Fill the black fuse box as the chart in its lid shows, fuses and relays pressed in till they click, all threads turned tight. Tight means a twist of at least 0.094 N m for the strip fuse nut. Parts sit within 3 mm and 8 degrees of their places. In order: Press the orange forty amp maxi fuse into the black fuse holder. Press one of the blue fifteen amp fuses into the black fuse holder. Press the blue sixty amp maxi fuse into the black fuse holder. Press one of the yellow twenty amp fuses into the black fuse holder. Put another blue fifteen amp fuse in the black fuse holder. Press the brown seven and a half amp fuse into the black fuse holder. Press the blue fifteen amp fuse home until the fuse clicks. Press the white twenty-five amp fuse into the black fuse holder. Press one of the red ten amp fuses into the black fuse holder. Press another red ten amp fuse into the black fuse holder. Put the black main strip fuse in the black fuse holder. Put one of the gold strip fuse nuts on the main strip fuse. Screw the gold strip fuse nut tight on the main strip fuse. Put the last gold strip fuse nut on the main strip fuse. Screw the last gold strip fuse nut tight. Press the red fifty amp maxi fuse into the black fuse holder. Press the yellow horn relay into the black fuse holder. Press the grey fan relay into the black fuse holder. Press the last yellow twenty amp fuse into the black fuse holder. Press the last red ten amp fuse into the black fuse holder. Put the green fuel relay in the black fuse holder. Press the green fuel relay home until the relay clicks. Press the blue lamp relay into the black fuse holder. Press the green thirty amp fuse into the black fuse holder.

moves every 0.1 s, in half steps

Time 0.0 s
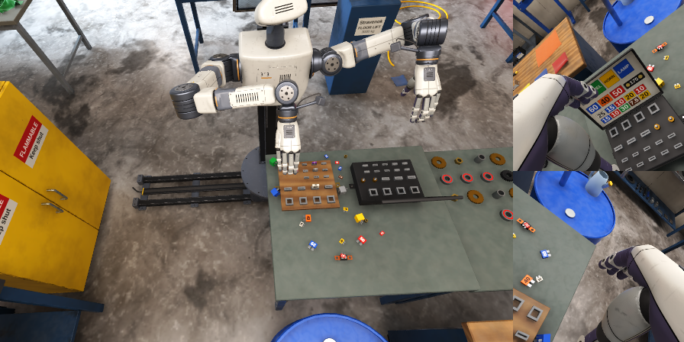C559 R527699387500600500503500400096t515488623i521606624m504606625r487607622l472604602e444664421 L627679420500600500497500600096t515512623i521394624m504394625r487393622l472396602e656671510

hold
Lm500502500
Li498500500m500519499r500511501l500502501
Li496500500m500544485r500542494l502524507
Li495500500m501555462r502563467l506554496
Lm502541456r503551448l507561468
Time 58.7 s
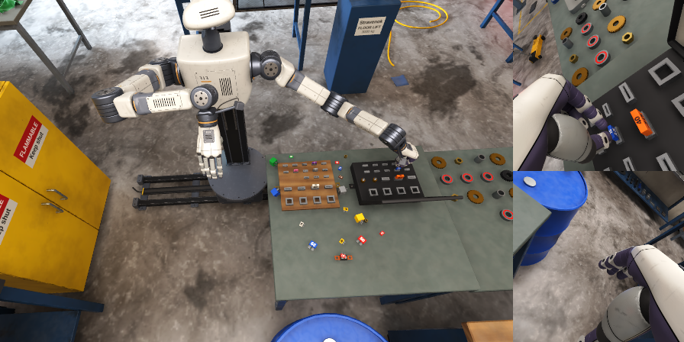C559 R465699385500600500503500400096t515488623i521606624m504606625r487607622l472604602e382663420 L650762411500600500400500497000t515462624i516444626m506456574r490460566l479461560e585737480

L500536497505502504500
L500534497503502503500
L497540500505500504500
L497548500506500505500
L497550497i500501500
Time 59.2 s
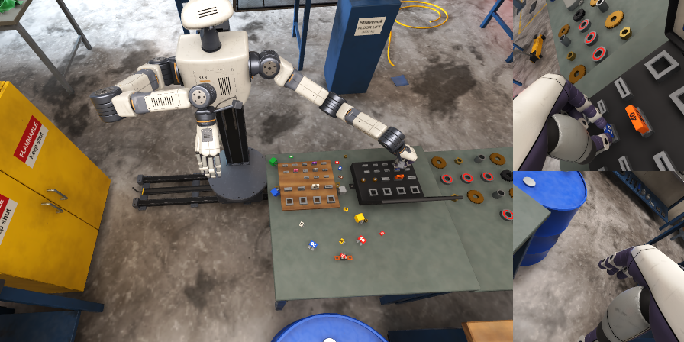C559 R464698386501600500503500400096t515488623i521606624m504606625r487607622l472604602e382663420 L650764411500600502400500497000t514464625i516442626m506456574r490460566l479461560e585738479

L500544497t501499500
Lt501497500
Li500502500
L497540497t501495499
L497522497501500506500t501494499i500502499
L497502497499500502500
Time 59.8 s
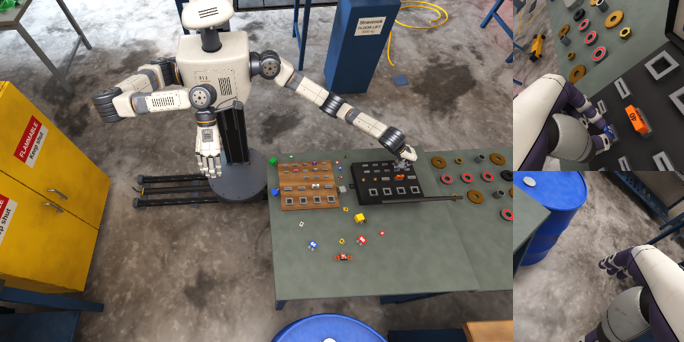C559 R465699386500600500503500400096t515488623i521606624m504606625r487607622l472604602e382663420 L650764411500600501400500497000t515464625i516442626m506456574r490460566l479461560e585738479

L500480497497500500500t501494499
L500462500i501504499
L499464502t501495498
Lt500501500i500500501
Lt500503500
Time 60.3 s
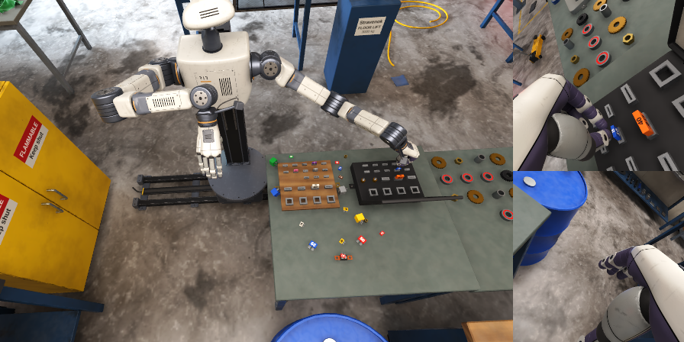C559 R465698385500600500503500400096t515488623i521606624m504606625r487607622l472604602e382663420 L650758411500600500400500497000t515460624i516445626m506456574r490460566l479461560e586737479

Li500499500
hold
hold
L500512500
L501526498
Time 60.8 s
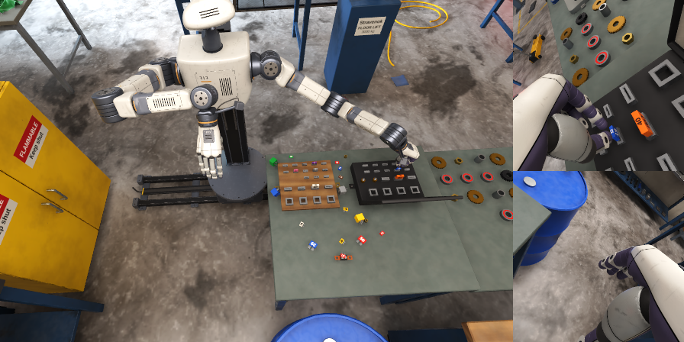C559 R465699385500600500503500400096t515488623i521606624m504606625r487607622l472604602e382663420 L650760411500600500400500497000t515462624i516444625m506456574r490460566l479461560e585737479

L501534498
L501534498502500501500
L500530500503500503500
L499538502505500504500
L500548500506500505500t500497499i500502499
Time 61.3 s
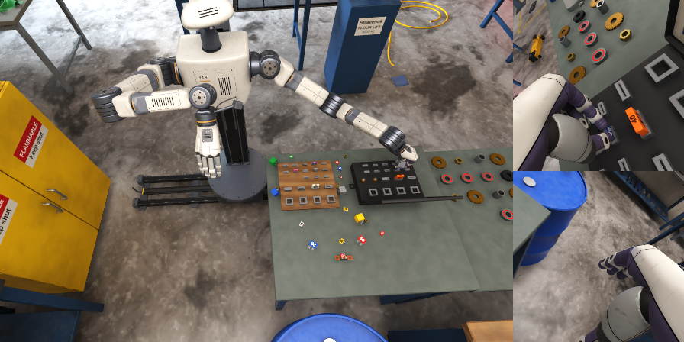C559 R464698386500600500503500400096t515488623i521606624m504606625r487607622l472604602e382663420 L650764411500600501400500497000t515463624i517445625m506456574r490460566l479461560e584738479

L498556499t500493498i500506498m500500498r500500498l500500498
L497556500m500500497r500500497
L497556500506502508500i501505499m500500497l501500497
Lt501493498i501504499m500500497r500500497
Lt501491497i501504499m500500497r500500497l501499498
